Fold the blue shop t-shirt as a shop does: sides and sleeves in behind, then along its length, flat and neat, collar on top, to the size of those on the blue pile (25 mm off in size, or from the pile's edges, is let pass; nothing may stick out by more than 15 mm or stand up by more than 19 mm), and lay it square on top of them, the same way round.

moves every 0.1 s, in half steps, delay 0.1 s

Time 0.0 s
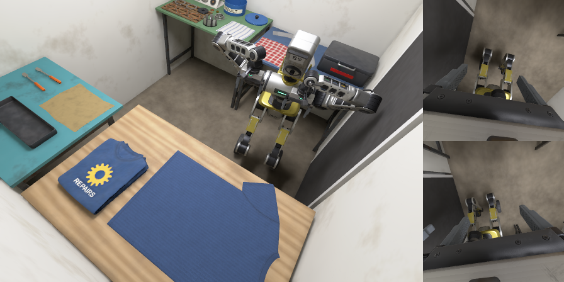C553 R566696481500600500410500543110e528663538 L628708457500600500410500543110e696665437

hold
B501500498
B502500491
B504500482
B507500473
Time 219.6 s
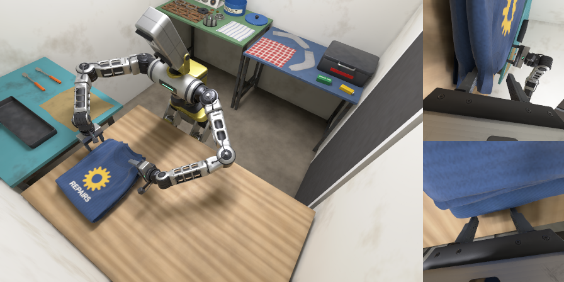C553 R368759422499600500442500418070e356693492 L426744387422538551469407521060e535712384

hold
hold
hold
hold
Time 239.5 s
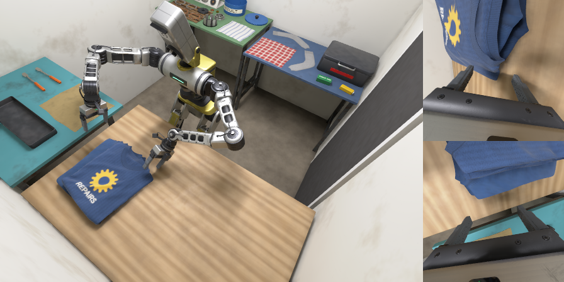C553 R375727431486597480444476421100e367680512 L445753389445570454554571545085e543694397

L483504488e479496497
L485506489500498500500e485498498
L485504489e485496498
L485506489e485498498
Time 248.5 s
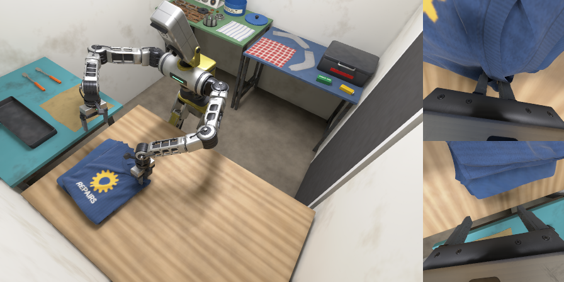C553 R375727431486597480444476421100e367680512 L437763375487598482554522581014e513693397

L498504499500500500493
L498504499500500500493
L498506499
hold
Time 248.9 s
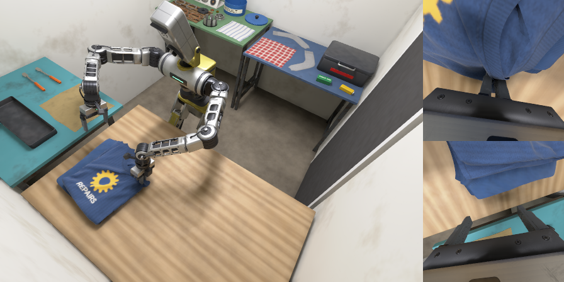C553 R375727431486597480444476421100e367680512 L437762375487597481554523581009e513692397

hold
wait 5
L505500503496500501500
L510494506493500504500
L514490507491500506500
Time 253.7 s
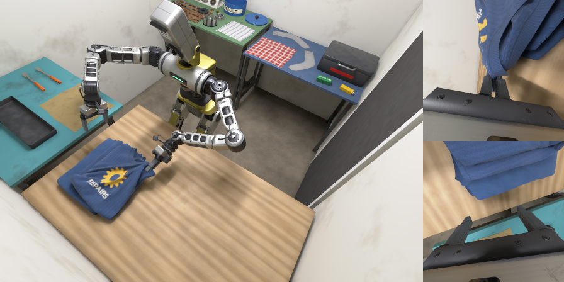C553 R376727432485596479444474421095e367679514 L444743379437541434528591529008e545698398

R524506504489498507500 L497490505500498500500
R526504504492500508500 L497488505
R526506504492500508495 L495488505500498502500
R524506504489498507500 L495488505
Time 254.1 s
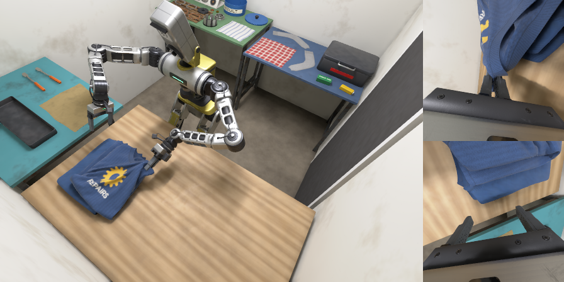C553 R382728433479594471447465423090e366680516 L443741381438541433528591529008e543697397

R524506504489498507500 L497488505500498500500
R524506504491500506500 L497488505
R526506504491500506495 L497490505
R526506504491498506500 L497490505500498500500
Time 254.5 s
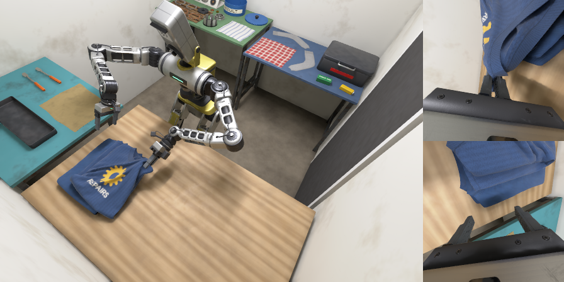C553 R386729434475590465449457426090e366680517 L442738382438541433527591530008e542696397

R524506504491498506500 L497488505
R524506504489500507500 L497490503
R526506504489500507495 L499490502
R526506504491498506500 L499490504500498500500
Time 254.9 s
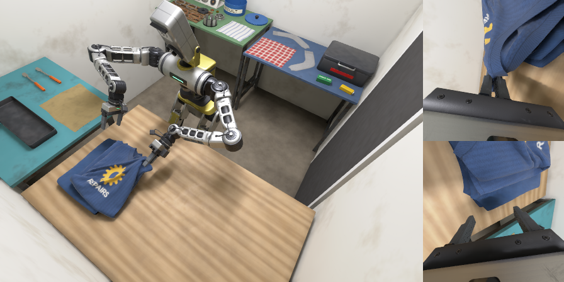C553 R392731435471586458452449429085e366681517 L442736382439541432527591530008e541695397

R523506502491498506500 L499492504
R526508496489500507500 L499492504
R529512491488500509495e504504476 L500492502499498502500
R528514489488500509500e507504471 L500492502
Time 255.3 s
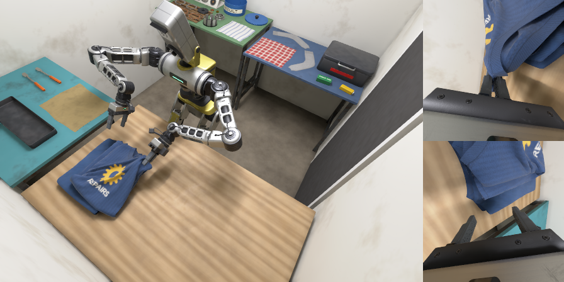C553 R397732435468581451455441433080e366682515 L441734383440541432527591531008e540695396

R528514487488500509500e510506467 L499494504500498500500
R528514487488500509500 L499492504
R528514487488500509495 L501490504
R528514489487500507500 L501490504
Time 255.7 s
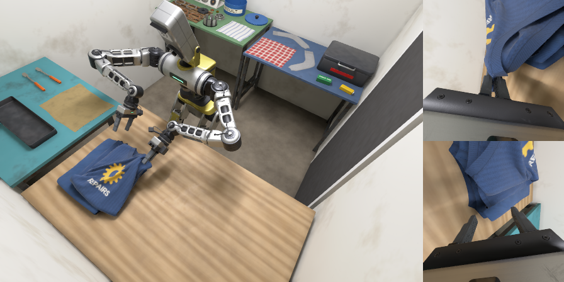C553 R404736432461572443460431440070e369685506 L441733384441541431526591531008e540694396

R528514489488500509500 L499492502500498500500
R528514487486500510500 L499492502
R528514487486500510495 L499492502
R528514489488500509500 L501490504
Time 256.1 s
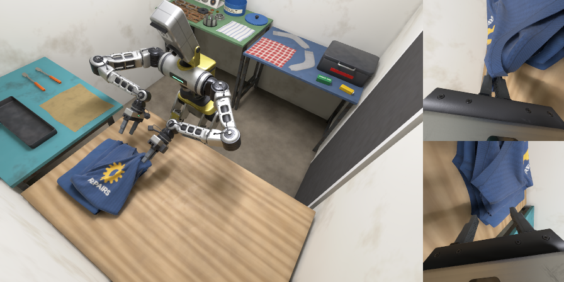C553 R409738430458565437464424446070e372688500 L441731384441541430526591531008e539693396

R528514489488500509500 L499490504500498500500
R528514487488500509500 L499492504
R528516487488500509495 L499492504
R528514487488500509500 L501492504500498502500
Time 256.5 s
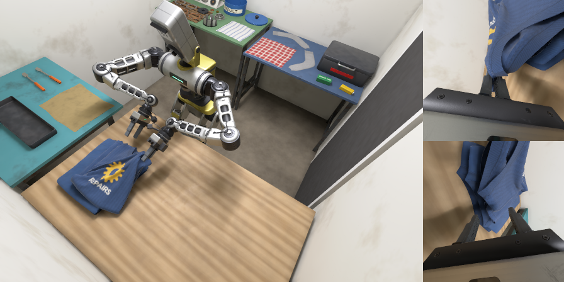C553 R416741427454555431469417454065e377692492 L441729385442541430526591532008e538693396

R526512489487500507500 L500492502
R515508494
hold
R500500500
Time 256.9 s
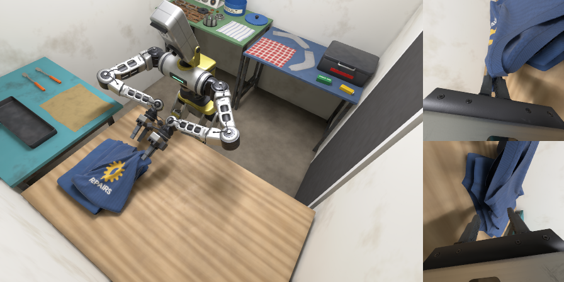C553 R421744425451547427473412461060e382697486 L441728386442541429525591532008e538692396

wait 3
L498500499 B499500500
L494500493 B496500500
L491498490 B494500500
L491498488e492492502 B492500500
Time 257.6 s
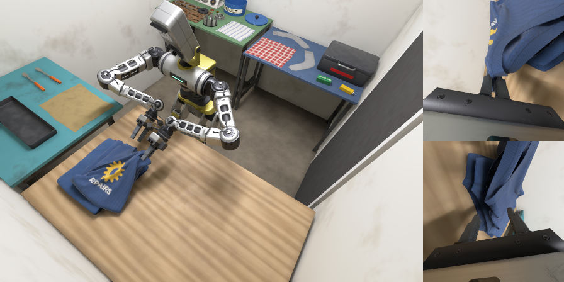C553 R421744426451547427473412461060e382697486 L441728385442541429525591532008e538692396

L488500484 B490500500
L485498483 B488500500
L484498479 B486500500
L482498478 B485500500
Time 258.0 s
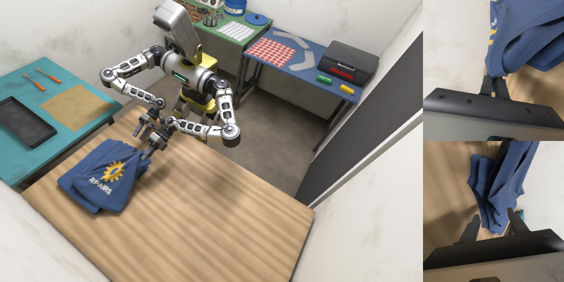C553 R424744429451547427473412461060e385697490 L441728385442541429525591532008e539691400

L482500478 B485500500
L482500476 B485500500
L482500476 B485500500
L482498478 B485500500
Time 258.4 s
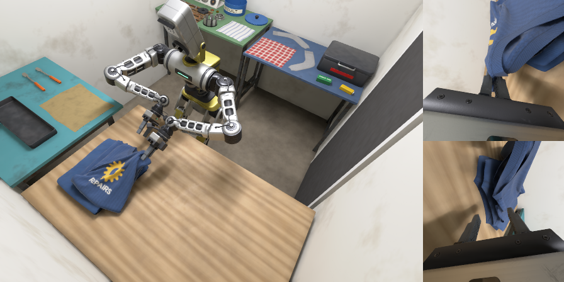C553 R427744435451547427473412461060e388697495 L441728385442541429525591532008e540691405

L484500477 B485500500
L484500479 B486500500
L485500483 B488500500
L488498484 B490500500
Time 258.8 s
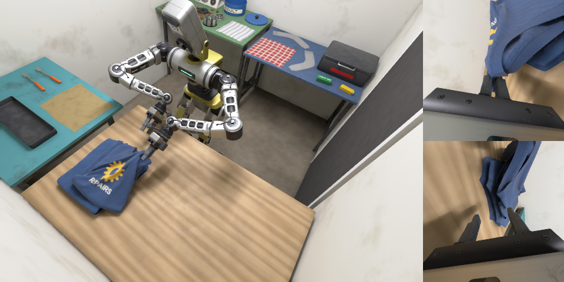C553 R431744440451547427473412461060e392697500 L441728386442541429525591532008e542691410

L490500486 B492500500
L491500490 B493500500
L494500493 B495500500
hold
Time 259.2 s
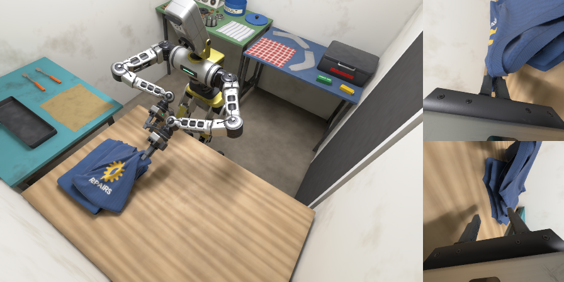C553 R434744443451547427473412461060e395697503 L441728386442541429525591532008e542692413

hold
hold
hold
L511506503501502498500
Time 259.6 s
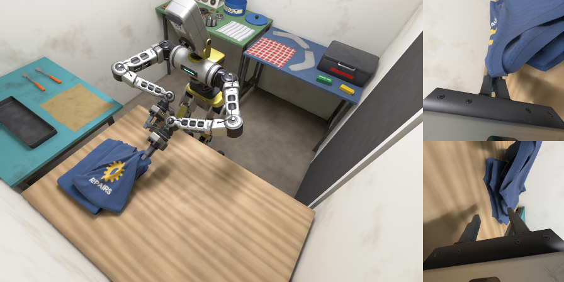C553 R434744443451547427473412461060e395697504 L441728386442541429525591532008e543692413

L520512507503502497500
L525514508505502497500
L523514509505504495500
L523514511505504495500
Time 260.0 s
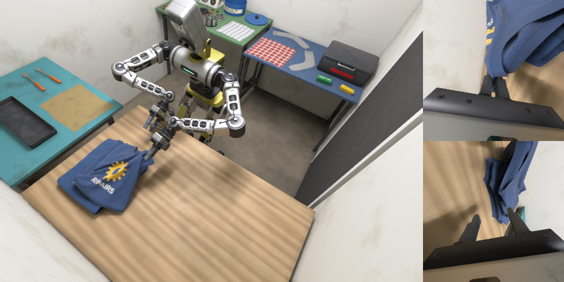C553 R434744443451547427473412461060e395697504 L444730387442544431527590534008e546692413

L525514510505504495500
L525514508505502495500
L525514508505502497500
L525510508503502497500
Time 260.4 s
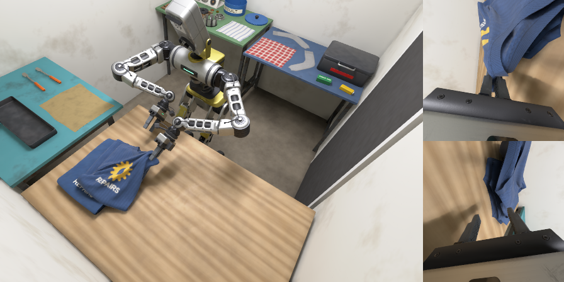C553 R434744443451547427473412461060e395697504 L450733389443549435532587537008e552692414

L525506508501502498500
L525504508501502498500
L525504508
L527504508501502498500
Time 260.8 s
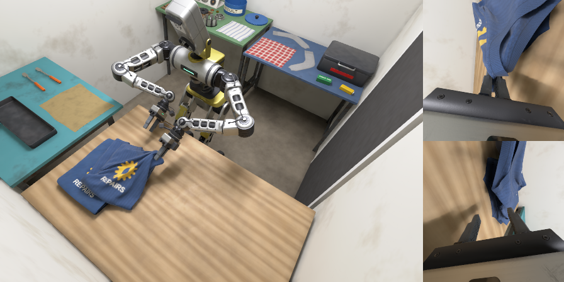C553 R434744443451547427473412461060e395697504 L456735391443551436535586538008e558692415

L527504508503502497500
L525502508
L525504508502500500500
L527506508501500498500
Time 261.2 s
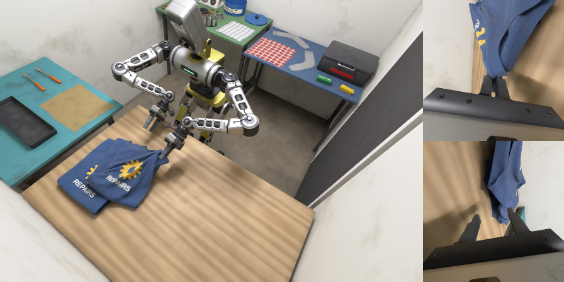C553 R434744443451547427473412461060e395697504 L460736393443553438536585539008e562692416

L527504508503502497500
L527504508
L526504506501500498500
L525504508501500498500
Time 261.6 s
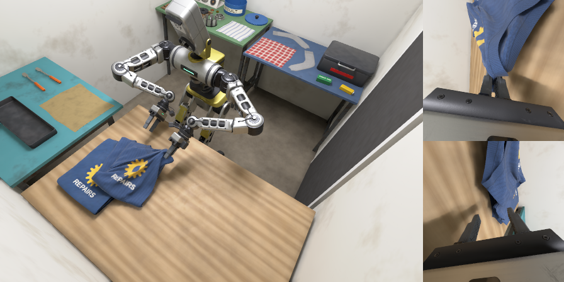C553 R434744443451547427473412461060e395697504 L467737395443555439538584540008e569692419

L525504508501502498500
L527504508503502497500
L524504506
L514502505
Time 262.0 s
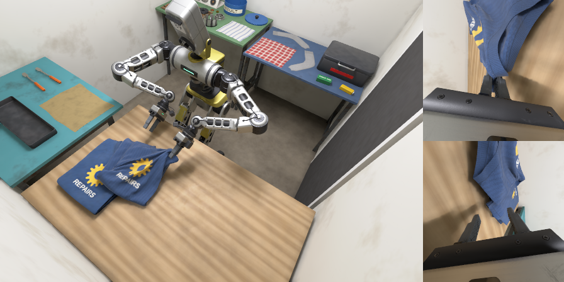C553 R434744443451547427473412461060e395697504 L472738397444557440539582541008e573692421

hold
hold
hold
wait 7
R491506496502500500500
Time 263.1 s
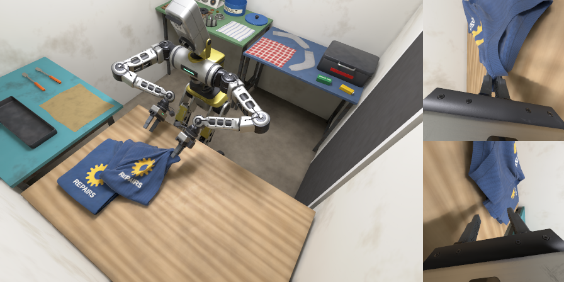C553 R434744443451547427473412461060e395697504 L473738397444557441539582542008e575692422

R482514494503500497503
R478518493503500497500
R478516493504500499504
R478516493504500499500
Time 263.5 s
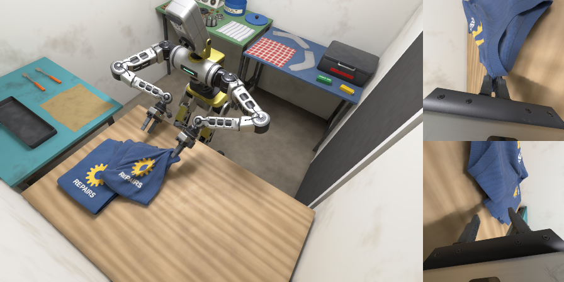C553 R430747442452550428472413459064e393697506 L473738397444557441540582541008e575692422

R478516493503500497500
R478516493503500497500
R480514495503500497500
R489508497
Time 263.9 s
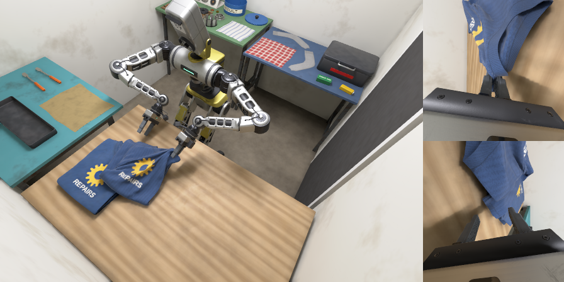C553 R425750440452552429471415457064e391697509 L473738397444557441540582542008e575692422

hold
R500500500
R500500500
R498502499500500500504
R490504492503500497500
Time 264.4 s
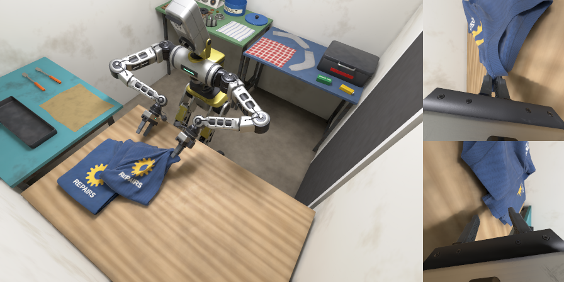C553 R424751440453553430470415456064e390697510 L473738397444557440540582542008e575692422

R481508488507498496500
R476508485507498494500
R474508486507500494505
R474508486507500494500
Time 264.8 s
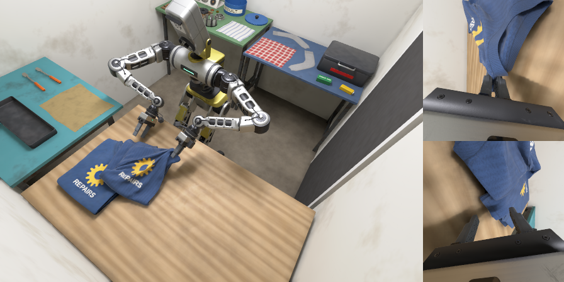C553 R420753437455558432468418452073e389697512 L473738397444557441540582541008e575692422

R474510486507500494500e496490507
R473510484507500496500e495486505
R476508485507500496500
R482506486505500497500
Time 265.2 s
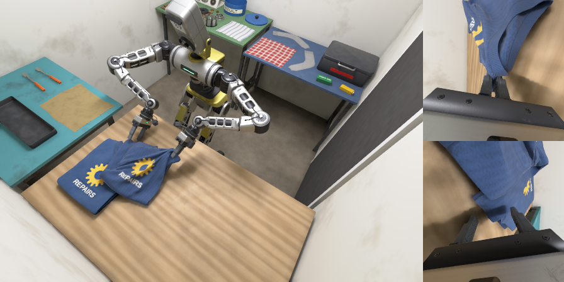C553 R414755433457564436465423447073e387694514 L473738397444557441540582542008e575692422

R485502483501500498503
R487500483
R485502483 L500500500
R485502481
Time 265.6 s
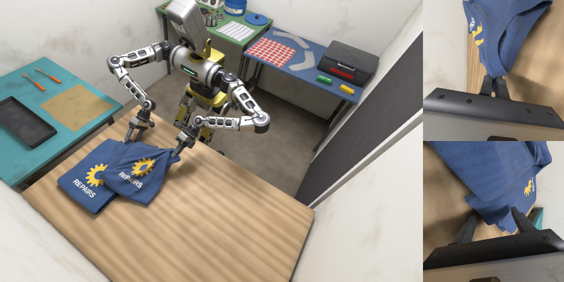C553 R412755430458565436464424446076e387694514 L473738397444557440539582541008e575692422

R487502483
R487502483
R487502483
R491498488497500503500
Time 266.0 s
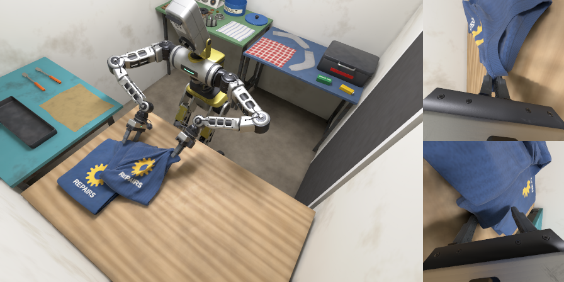C553 R409755427458565437464424446076e388694513 L473738397444557440539582541008e575692422

R499492496493500506500
R500486502493500506500
R500484502493500504500
R500484500493500504500
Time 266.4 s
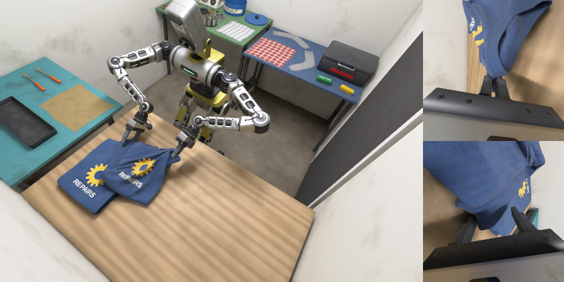C553 R409753426456560434467420450076e388694513 L473738397444557441539582542008e575692422

R502486500493500504500
R502486501493500506500
R502486501491500506500
R500486502491500506500
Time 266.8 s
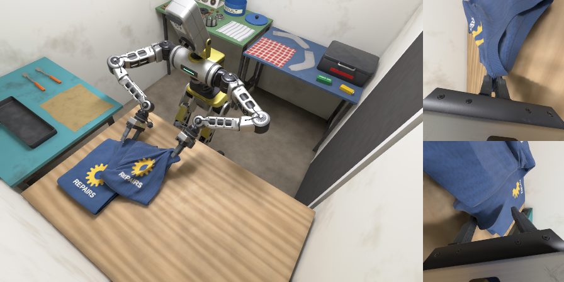C553 R409750426454556431469417454076e387694513 L473738397444557440539582541008e575692422

R500488502491500506500
R500486502491500506500
R502488501491500506500
hold
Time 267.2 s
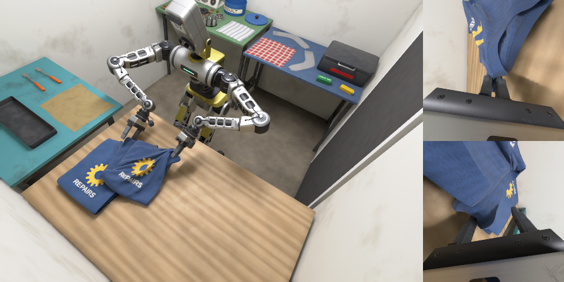C553 R409747427452548427474412460076e387695514 L473738397444557440539582542008e575692422

R500498502
hold
R500500500
Re503494495
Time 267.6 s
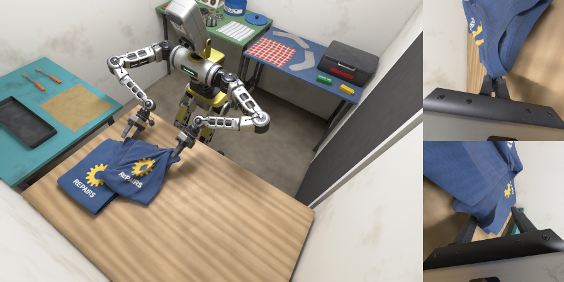C553 R409746427451547426474412461076e387695514 L473738397444557440539582542008e575692422

R500502500500500500487
R500506502503500497500
R501510504507500496480
R503510503507500496500
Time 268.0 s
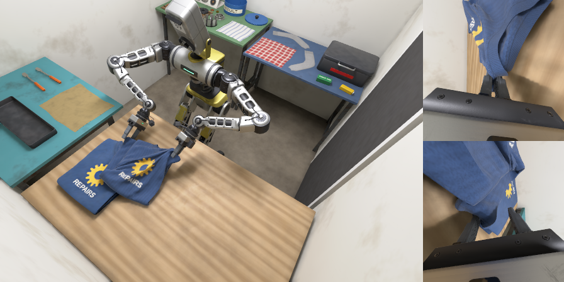C553 R409747427452549427473413459051e387694514 L473738397444557440539582541008e575692422

R503510503507500496487
R503510503
R503508503501500498488
R503508505
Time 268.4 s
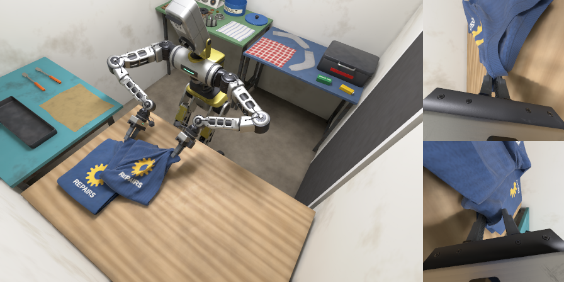C553 R410750428453553429471415456026e387694513 L473738397444557441540582542008e575692422

R503508505500500500490
R503506505500500502490
R505504505500500500492
R503502505500500500492
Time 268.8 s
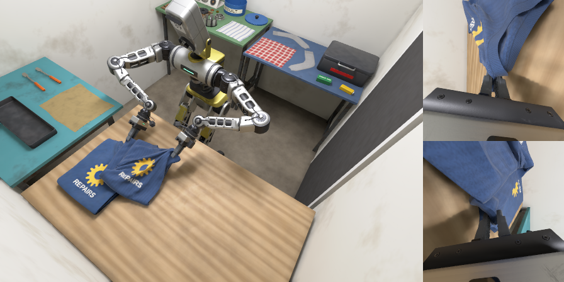C553 R411751429453553429471415456016e387695514 L473738397444557441540582542008e575692422

R501500506500500500493
R500500502
R500500500
hold
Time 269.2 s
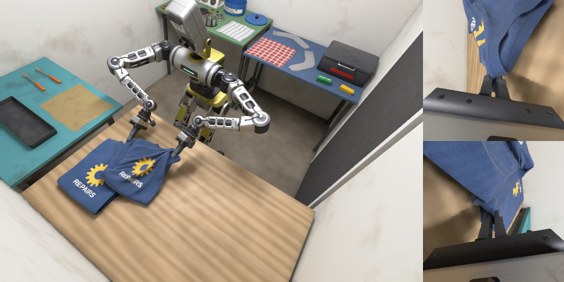C553 R411751430453553429471415456007e387695514 L473738397444557441540582542008e575692422

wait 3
R502498500 L502500500
R511490501 L507500494500498500500
R521482501 L510498491500494500500
R525478502 L514498488499492502500
R525478502 L514498488499492502500e507496502
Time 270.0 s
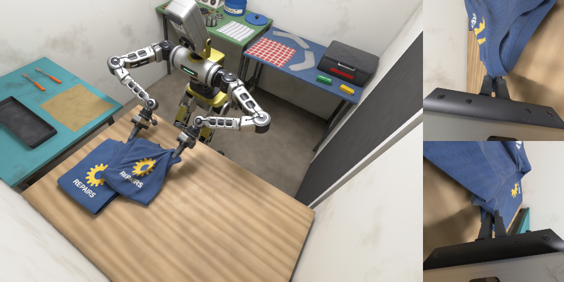C553 R414749430453553429471415456007e388695513 L475738396445557439538582542008e575692422

R525478500 L514498488498492500500e504496501
R525478502 L512498489498494500500e504498501
R525478502 L514500488500494500500
R525476500501502498500 L514498488500492502500
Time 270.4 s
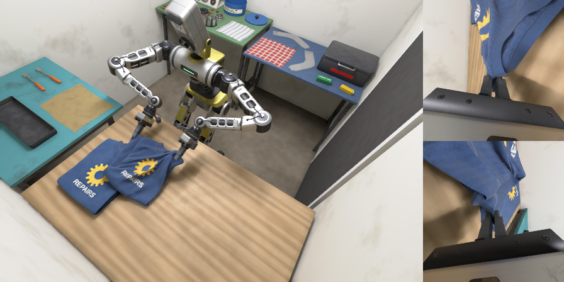C553 R419744431453553429471415455007e389693510 L478737394448556435535583543008e577692423

R525478502 L512496489499492502500
R525478502e511482485 L512498489498492500500
R523478502 L514498488498492500500
R525480500 L516498488498492500500
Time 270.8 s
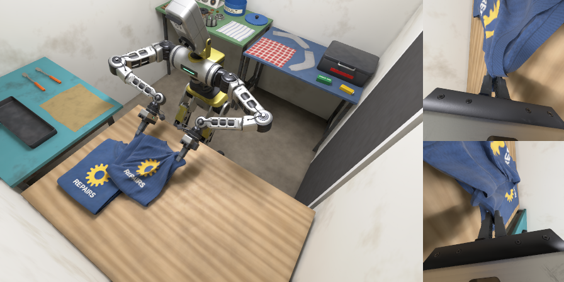C553 R425739431453554430470416455007e392690507 L481737391452555432532584545008e578692423

R527486493 L521498484
R530490486 L527494483
R533492484501500498500 L530492480502500500500
R533494484 L530492480
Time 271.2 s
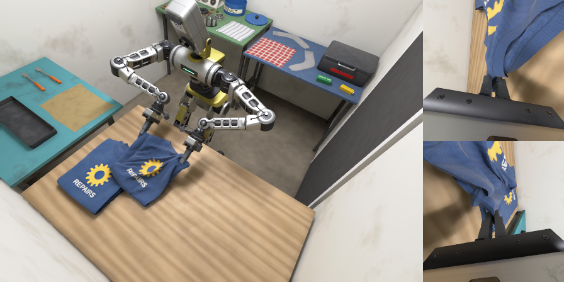C553 R432736429453555431469416455007e396689502 L487736387453555431531584545008e583691427

R531494484 L530494480502500500500
R533492482 L531494482
R533494482502500500500 L531492482
R531494484 L530492480
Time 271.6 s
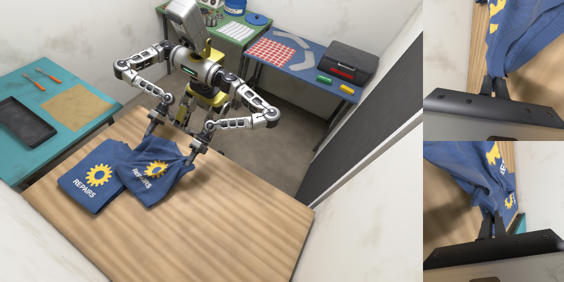C553 R439734425454556431469417454007e402689496 L493735383453556431531583546008e589691432

R531492484 L530492480502500500500
R533494484e526494479 L530492480
R533494484e528494479 L530494480
R531492484501500498500e526498481 L531494482
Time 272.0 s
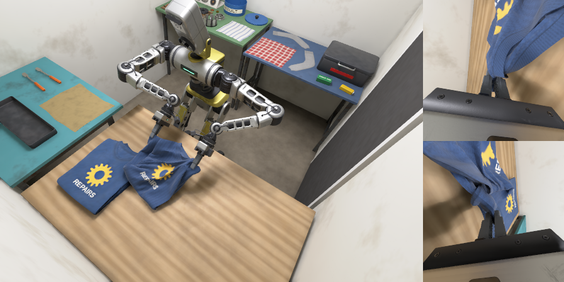C553 R445733422454556431469417454007e407689493 L499733380454556432531583547008e593692435

R531492484e525498484 L531492482502500500500
R531494484 L530494480
R532498486502498500500 L529498484501498498500
R529502493502496500500 L529500491501496498500
